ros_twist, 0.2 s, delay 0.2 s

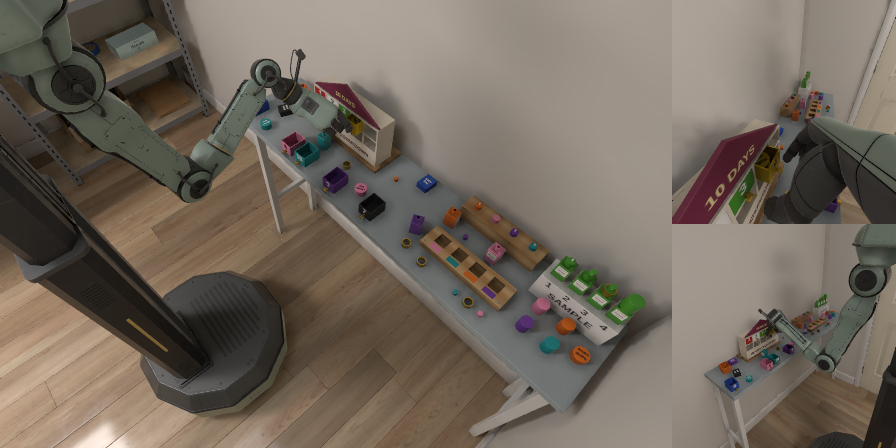R 651 -48 163, 55 5 -84, 8 -100 0, 39, tips 19 16 149, 19 96 150, 8 53 85, -13 50 76. Base. Camera 72 -767 1008, 34 44 -83, 77 -63 -2

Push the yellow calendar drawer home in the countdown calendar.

twist: {linear: {x: 0.034, y: 0.018, z: -0.003}, angular: {x: -0.01, y: 0.01, z: 0.05}}
gripper: {position: 0.038}
thumb: {thumb_x: 0.000, thumb_y: 0.006, thumb_z: 0.000}
index: {index_x: 0.000, index_y: 0.000, index_z: 0.000}
middle: {middle_x: 0.000, middle_y: 0.000, middle_z: 0.000}
ring: {ring_x: 0.000, ring_y: 0.000, ring_z: 0.000}
cmd_vel: {linear: {x: 0.000, y: 0.000}, angular: {z: 0.00}}
